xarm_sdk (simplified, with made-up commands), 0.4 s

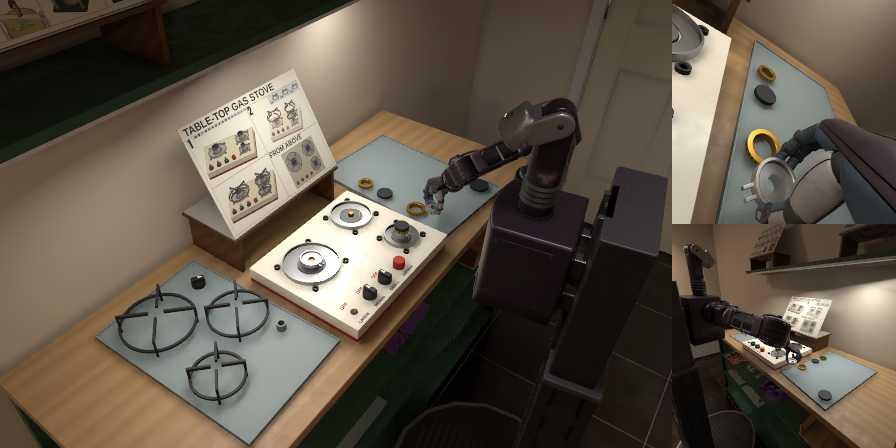R 339 -365 873, 1 0 -100, 74 -67 0, 41, tips 13 11 104, 20 65 105, 5 65 105, -8 34 51, -18 34 46. Base. Camera -11 914 1873, 35 -69 -64, -89 -46 0
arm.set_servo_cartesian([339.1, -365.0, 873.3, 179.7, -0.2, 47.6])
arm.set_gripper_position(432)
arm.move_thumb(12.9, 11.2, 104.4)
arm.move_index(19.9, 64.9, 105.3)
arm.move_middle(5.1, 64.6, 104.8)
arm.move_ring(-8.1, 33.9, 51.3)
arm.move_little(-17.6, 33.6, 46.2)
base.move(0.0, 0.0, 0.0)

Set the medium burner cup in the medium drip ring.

arm.set_servo_cartesian([413.2, -316.6, 908.0, 179.9, -0.2, 75.9])
arm.set_gripper_position(277)
arm.move_thumb(13.8, 26.8, 102.3)
arm.move_index(18.9, 56.5, 104.1)
arm.move_middle(5.1, 56.5, 103.8)
arm.move_ring(-8.1, 33.8, 48.7)
arm.move_little(-17.6, 33.6, 44.0)
base.move(0.0, -0.1, 0.0)
